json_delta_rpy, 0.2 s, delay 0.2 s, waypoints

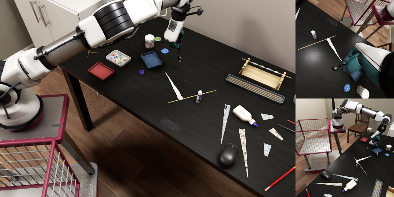R 577 -753 173, 27 -31 -91, -60 69 -41, 0, tips 16 39 123, 16 54 125, 7 44 66, -10 41 59. Camera -313 -539 882, 64 -5 -77, -8 -100 0

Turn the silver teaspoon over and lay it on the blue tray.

{"arm": {"position": {"x": 0.6, "y": 20.6, "z": 5.3}, "rotation": {"roll": 4.5, "pitch": 4.3, "yaw": 16.6}, "grip": 0.01, "thumb": {"thumb_x": 0.3, "thumb_y": 1.7, "thumb_z": -0.8}, "index": {"index_x": 0.5, "index_y": -1.1, "index_z": -0.5}, "middle": {"middle_x": -0.1, "middle_y": 0.0, "middle_z": -0.1}, "ring": {"ring_x": 0.0, "ring_y": -0.5, "ring_z": 0.2}}}
